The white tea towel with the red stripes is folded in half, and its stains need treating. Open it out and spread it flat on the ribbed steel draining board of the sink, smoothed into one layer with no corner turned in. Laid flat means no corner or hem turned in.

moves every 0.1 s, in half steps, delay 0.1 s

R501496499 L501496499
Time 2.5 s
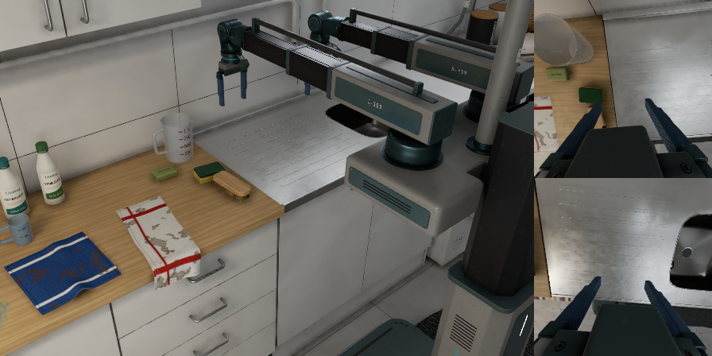C533 R544708708500600500578500563080e562645690 L472708688500600500578500563080e487645667

R490496490500498503500 L498496487501500501500
R472496477500494506500 L495496470503498506500
R451496459499490510500 L489496448506496508500
R431494445499486513500 L482494428507494513500
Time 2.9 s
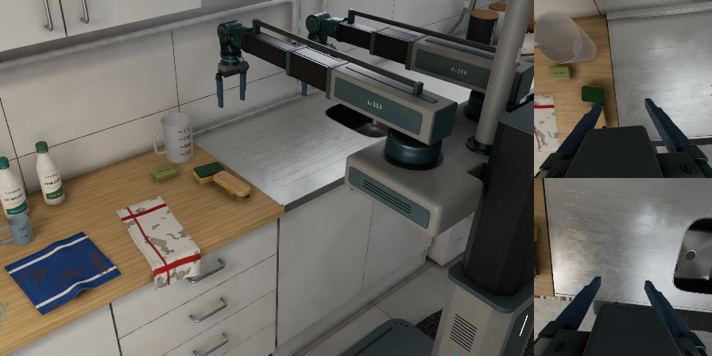C533 R540708705497600500576503565080e561645688 L470708683497600502577501564080e488645664

R413494435500482517500 L478492413510494515500
R405492426501480520500 L476492406512494517500
R399490421499478521500 L474490399512492517500
R396488421502478521460 L473488397510492518474
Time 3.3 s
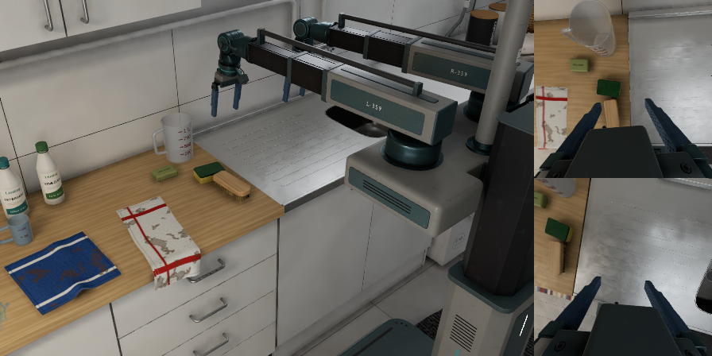C533 R520708690484599498565512575080e552645678 L465708664486599509574504567080e491645643

R397486422502480521460 L474486399510492518500
R397484422502480521460 L474484399512494517500
R397484422503480523500 L476482400512494517500
R397482422505480521500 L476480400512492517500
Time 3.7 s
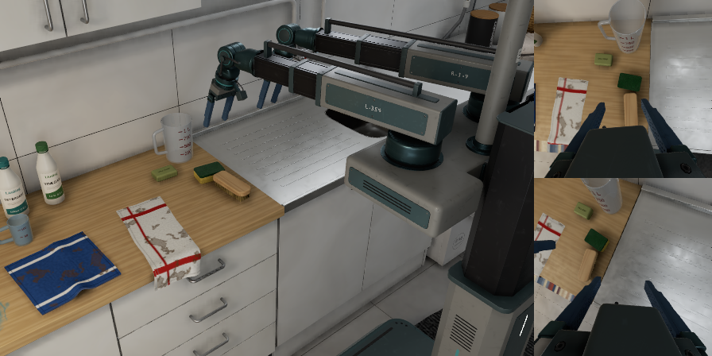C533 R496705673469595496550519585074e539645664 L459705641473595517569507572059e495645618

R400480422505480521465 L475480402512492517500
R400478422505480521500 L475478402512494517500
R399478424506480522500 L476476400513494518500
R400476425506482522500 L476474400515492517500
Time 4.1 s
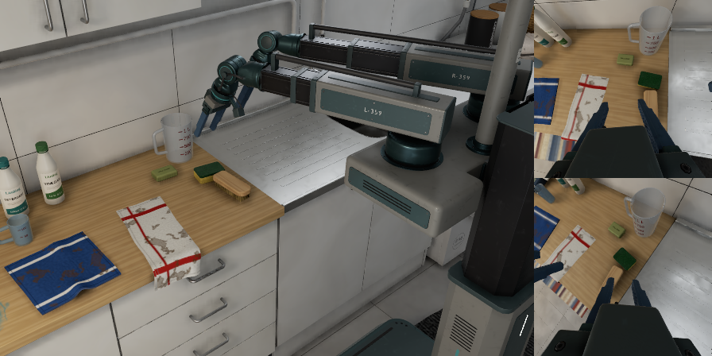C533 R473702655456589495533522592032e526645651 L453701619460589524564508576054e499645594

R402474424509482522500 L475474402513492515500
R400474422509482522500 L475474402513494515500
R400472422509482522500 L476470400515494517500
R402470424509482522500 L477468402515494517500
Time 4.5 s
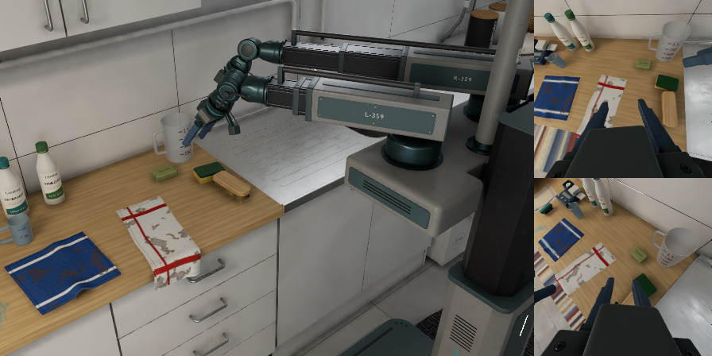C533 R450697638443582493516519597032e513645638 L446696597449580531559506580054e502645572

R403468425509484522500 L476468403513494515500
R402468426512484522500 L476468403513494515500
R402466426512486522500 L477466404513494515500
R403466425512486522500 L477464404515494517500
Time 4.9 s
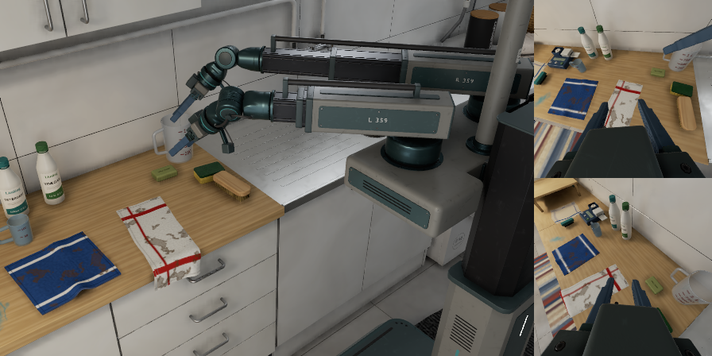C533 R427691622431572492501512599032e498645625 L440690575439570537555504583054e504645552

R410466429511486521500 L479464409513496515500
R418468436509488520500 L479468417512496514500
R433472448509490517500 L484472433510496510500
R451478462507494513500 L489478451509498508500
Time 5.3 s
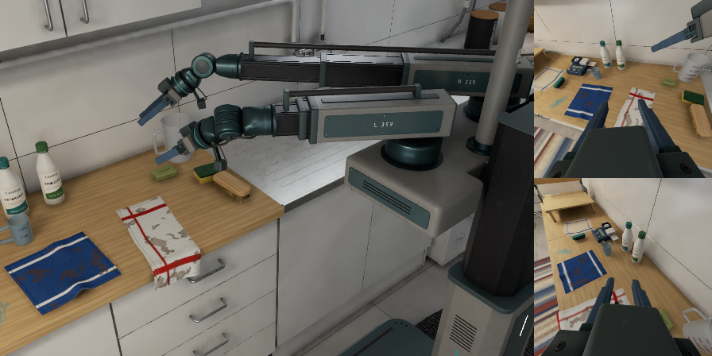C533 R407685606422562490490503599032e483645612 L435683556431559542552501585054e504645534

R474484478503496508500 L496484472
R491490492502498504500 L501492490
L503496500500498500500
R504496501
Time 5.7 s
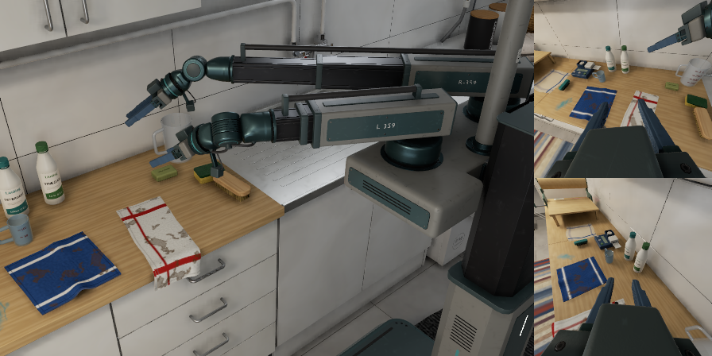C533 R402683602420559490488500599032e477645608 L433681550429556543552500585054e503645527

L503496500
hold
R504496501
R507496501 L506496500
hold
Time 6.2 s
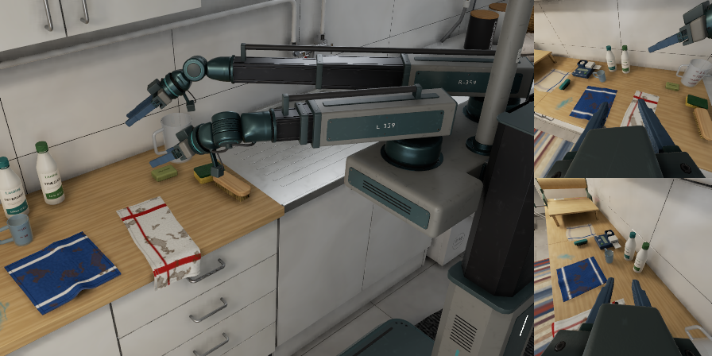C533 R402683602420559490488500599032e478645608 L433681550429556543551500586054e503645528

hold
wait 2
R503502500e500508500 L503502500e500508500
R503512500e500518500 L503512500e500518500
R503522500e500526500 L503522500e500526500
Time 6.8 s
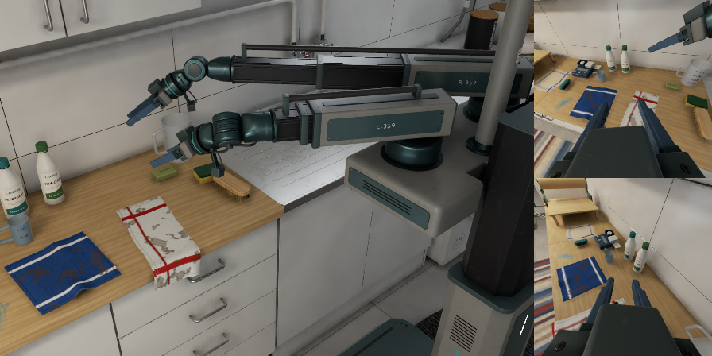C533 R402683602420559490488500599032e478646608 L434681550429556543551500586054e503646528

R503530500e500534500 L503528500e501534499
R503536500e499538499 L503536500e499538499
R503544500e496542499 L503544500e497542500
R503550500e493542499 L503550500e496542502
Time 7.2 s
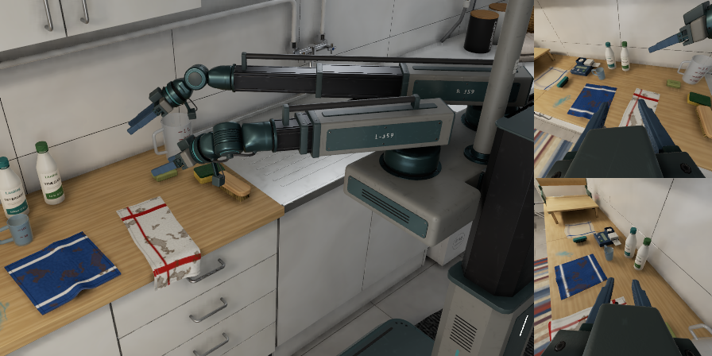C533 R402690602420559490488500599032e478653608 L434689550429556543551500586054e503653528

R503548500e496544499 L503548500500500503500e497544500
R503546500e497542500 L503546500e497542500
R503546500e497542500 L504546501e497542500
R503544500e499542499 L503546500e499542499
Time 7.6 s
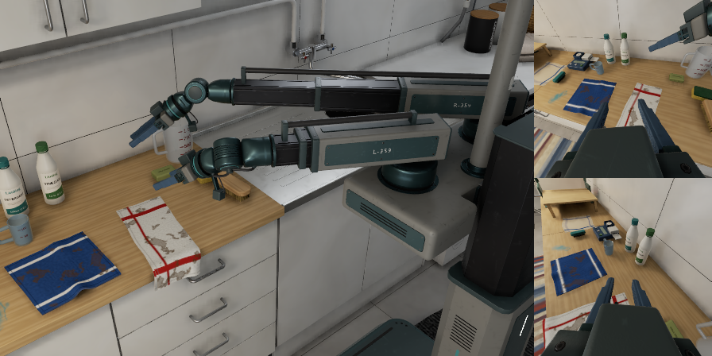C533 R402701602421560490488500599032e477663608 L434699550430557542551500586054e503663528

R503544500e500542500 L503544500e499542499
R503544500e500542500 L503544500e499542499
R503544500e499542499 L503544500e499542499
R503544500e499542499 L503544500e499542499
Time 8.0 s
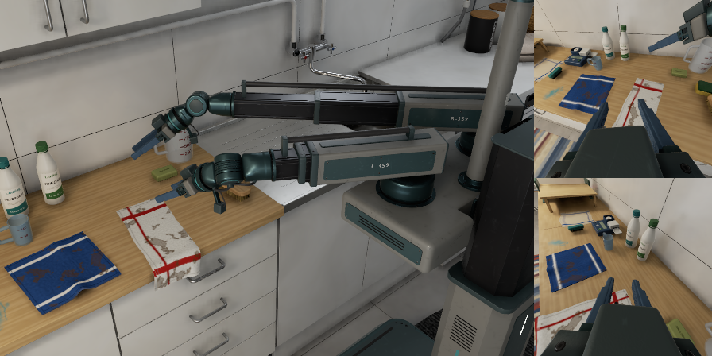C533 R402711602421560490488500599032e477673608 L434709550430557542551500586054e503673528

R503544500e499542499 L503544500e499542499
R503544500e499542499 L503544500e499542499
R503544500e500542500 L503544500e499542499
R503546500e497542500 L503548500e496542499
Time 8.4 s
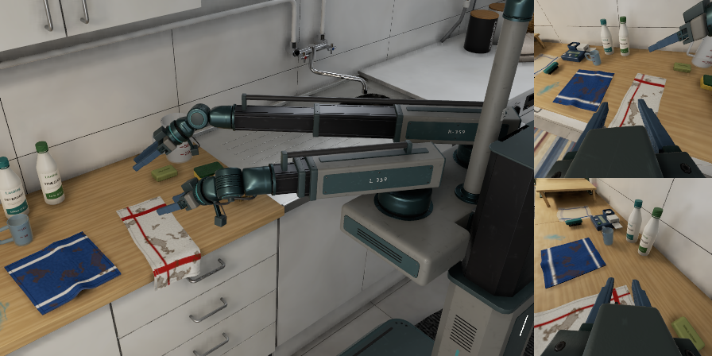C533 R402721602421560490488500599032e477683607 L434719550430557542551500586054e503683528

R503546500e497542500 L503546500e496542499
R503544500e500542500 L503544500e499542499
R503544500e500542500 L503544500e499542499
R503544500e500542500 L503544500e499542499
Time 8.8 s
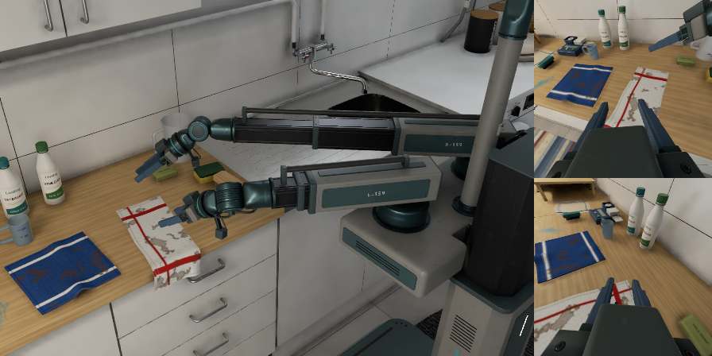C533 R402731602421560490488500599032e477693607 L434729550430557542551500586054e503693528

R501544501e497542500 L503546500e496542499
R501544501e497542500 L503546500e497542497
R503544500e499542499 L503544500e497542497
R503544500e500542500 L503544500e499542499
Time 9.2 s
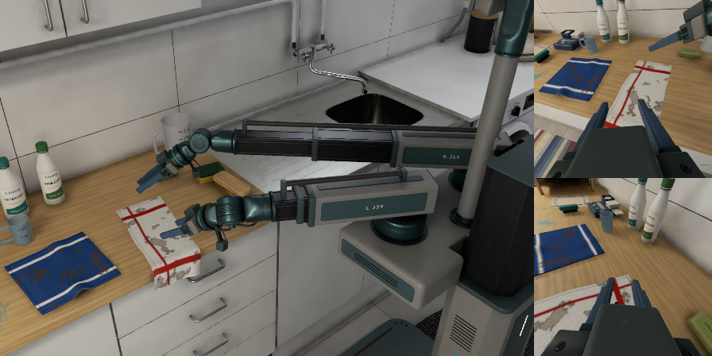C533 R402741602421560490488500599032e477703608 L434739550430557542551500586054e503703528

R503538500e501542499 L503538500e500542497
R503530500e506542500 L503532500e501542496
R503520500e503530500 L501522499e500530497
R503510500e500516500 L501510499e499516499
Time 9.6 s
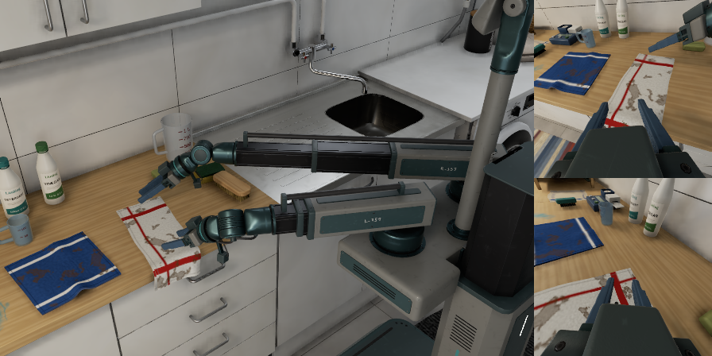C533 R402750602420559490488500599032e478713608 L434748550429556543551500586054e504713528

hold
hold
hold
hold
R500506497501500496500
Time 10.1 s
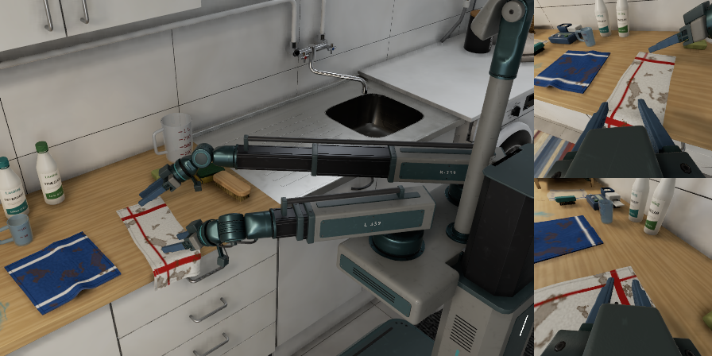C533 R402752602420559490488500599032e478715608 L434750550429556543551500586054e504715528

R496514496501500490500
R491524492501500484500
R490530490502500480500
R491526492502500483500
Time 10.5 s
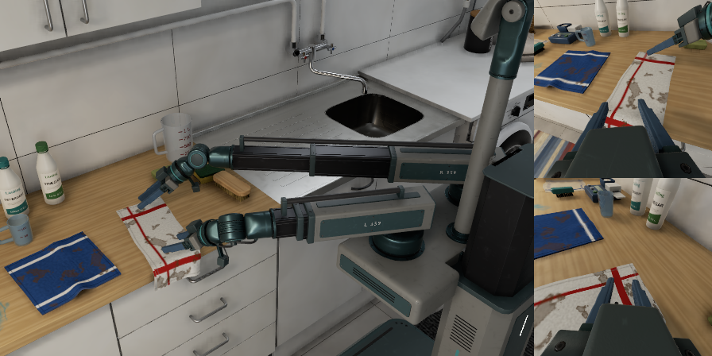C533 R401756601424565490488500599032e474715607 L434750550429556543551500586054e504715528

R494516495503500489500
R500506497501500493500
R501500499
hold
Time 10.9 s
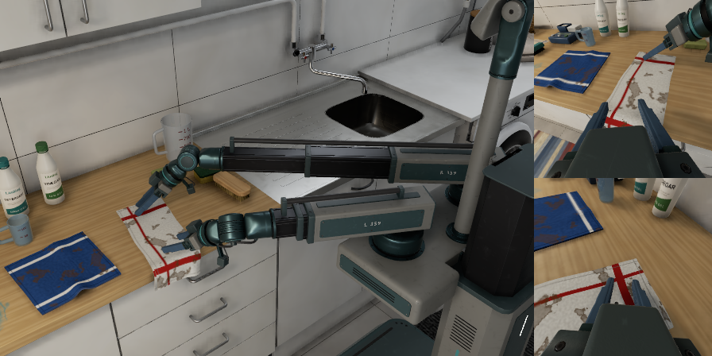C533 R399760600431572492488500599032e468715605 L434750550429556543551500586054e504715528

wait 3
R501496499
hold
hold
R501494499
hold
hold
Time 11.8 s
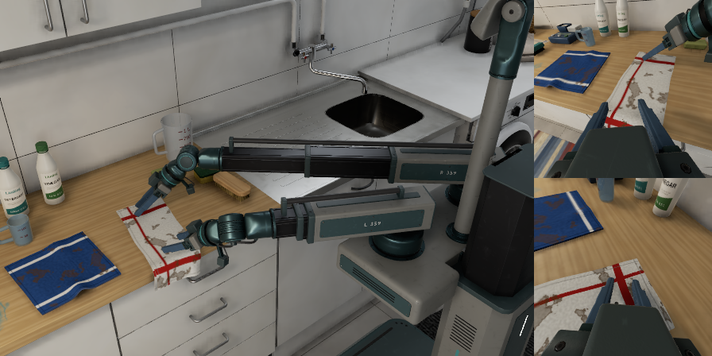C533 R399760600431572491488500599032e467715605 L434750550429556543551500586054e504715528

R503498500
R503502500501500496500
R503506500501500493500
R503508500501500493500
R503506500501500493500
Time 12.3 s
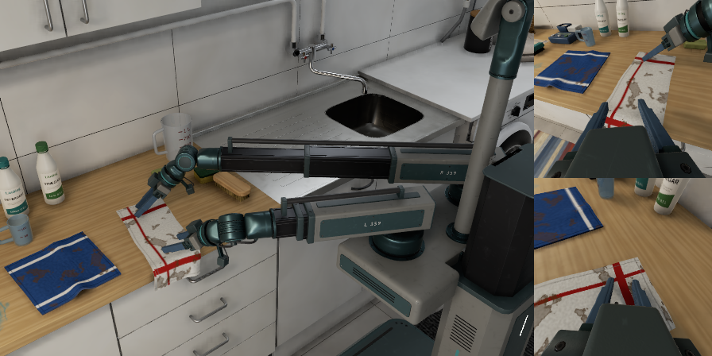C533 R399761600433574492488500599032e466715604 L434750550429556543551500586054e504715528

R501506499501500493500
R503506500501500493500
R503496500500500500500
hold
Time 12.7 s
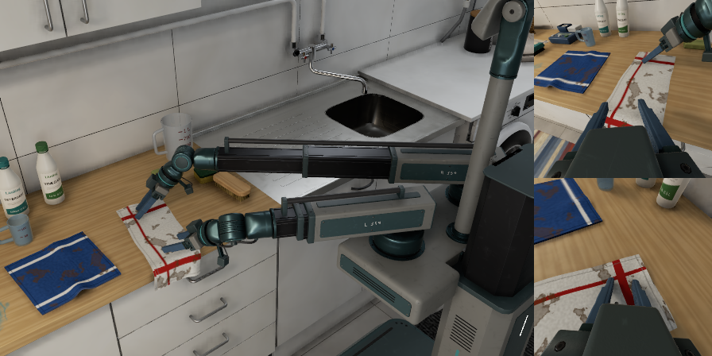C533 R399763600437577493488500599032e464715604 L434750550429556543551500586054e504715528

R501498501
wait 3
R503500500500500497500
hold
R506502500500500497500
hold
hold
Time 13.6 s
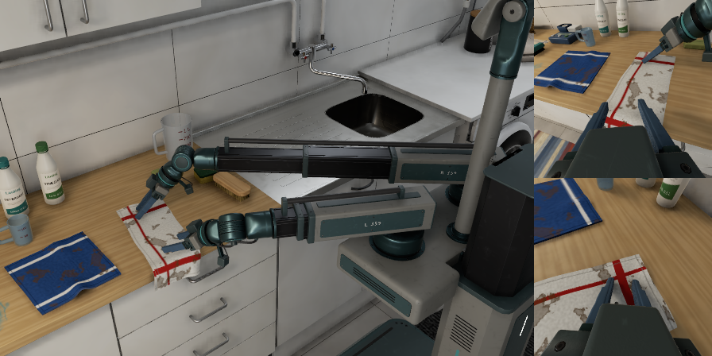C533 R399763600437577492488500599032e464715604 L434750550429556543551500586054e504715528

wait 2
R503502508
R502502518500502497500
R501502534500506497500
R503502547501510499500
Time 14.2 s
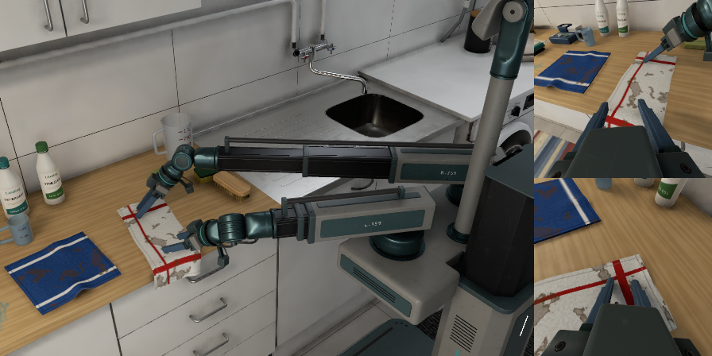C533 R399763601437577493489500599032e464715605 L434750550429556543551500586054e504715528

R511502552501514499500
R523502552501518499500
R533502550501520499500
R538502547501520499500
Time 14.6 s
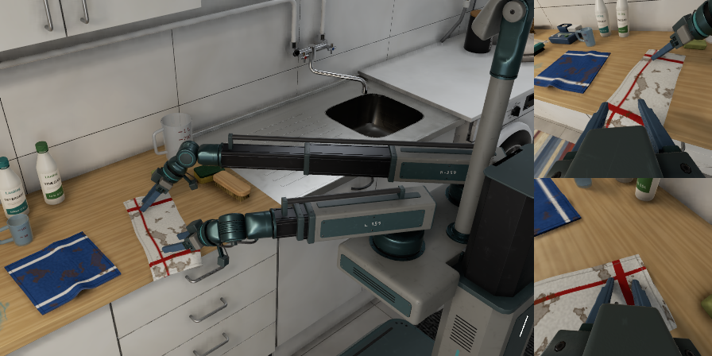C533 R402763611436577500500500600032e466715610 L434750550429556543551500586054e504715528

R541502544500520497500
R542502540500520497500
R541502533503518497500
R526502522
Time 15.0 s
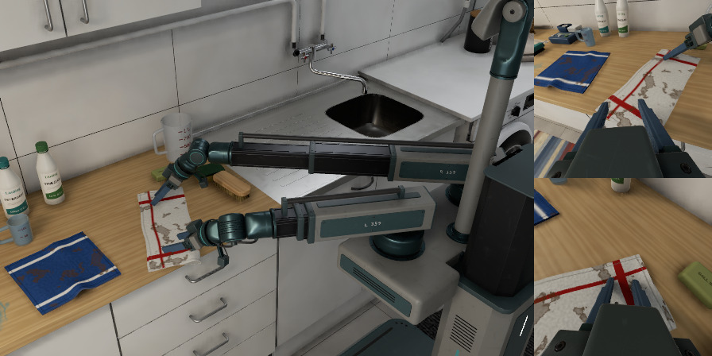C533 R410763619437577509514500599032e474715612 L434750550429556543551500586054e504715528

R512502511500504497500
hold
hold
R510500510500504497500
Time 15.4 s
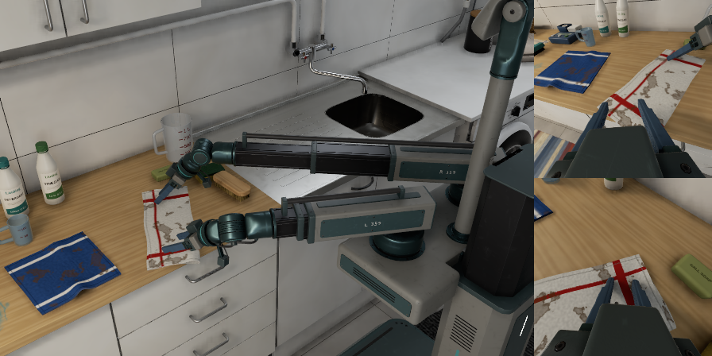C533 R412763620437577511517500599032e477715612 L434750550429556543551500586054e504715528

R516500515501506499500
R525500521501508499500
R529500522500510497500
R526500519500510497500
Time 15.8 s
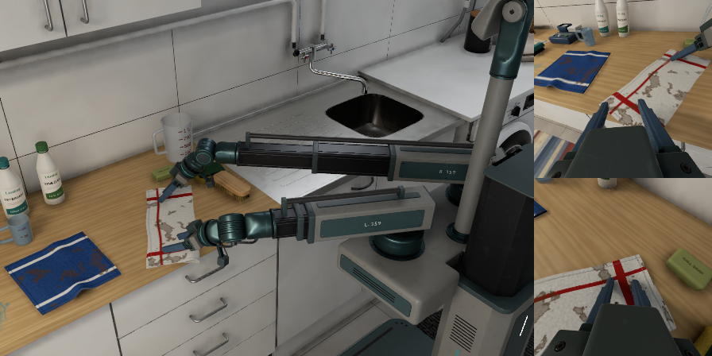C533 R416763623438577514521500598032e479715612 L434750550429556543551500586054e504715528

R520500516500508497500
hold
hold
hold
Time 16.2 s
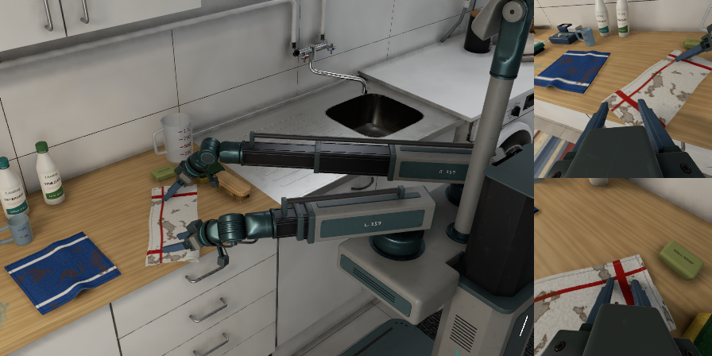C533 R418763625438577516525500597032e482715613 L434750550429556543551500586054e504715528

hold
R504492504502498504500
R504482504503492511500
R504472504505484515500
R503468503503476517500
R501472501502468516500
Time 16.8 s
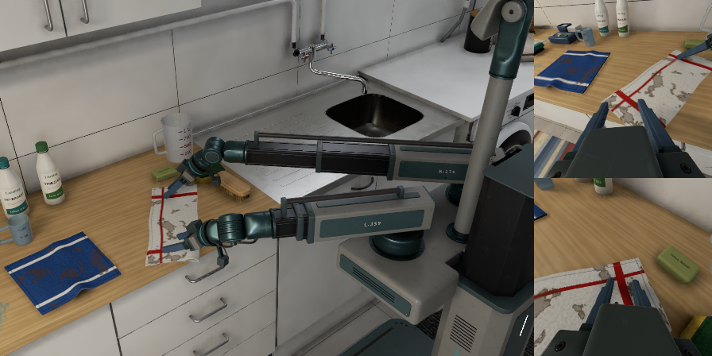C533 R419760625432572514519499598032e487715615 L434750550429556543551500586054e504715528

R502480504500462511520
R500486506499460507500
R499488507499458504500
R499488507499456504500
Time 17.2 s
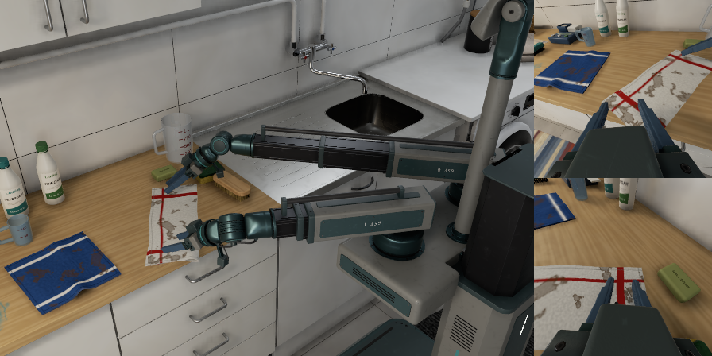C533 R419757626425566494492500600036e490715626 L434750550429556543551500586054e504715528

R499490510499456504500
R499490510499458504500
R497492509499458501500
R497494509499460501500
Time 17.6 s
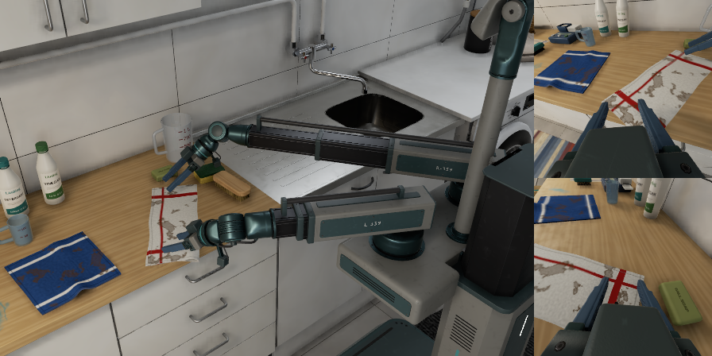C533 R418755628429564470461500592052e487715641 L434750550429556543551500586054e504715528

R497494509500466500500
R499496507500474500500
R500496506500480500500
hold
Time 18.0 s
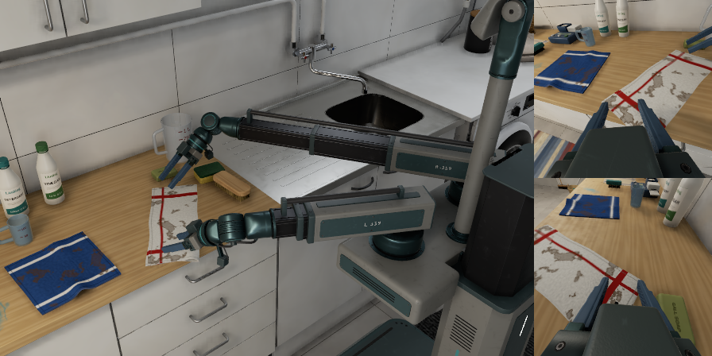C533 R417755630439564452438500579052e479715653 L434750550429556543551500586054e504715528

hold
R504496498500500500500
hold
hold
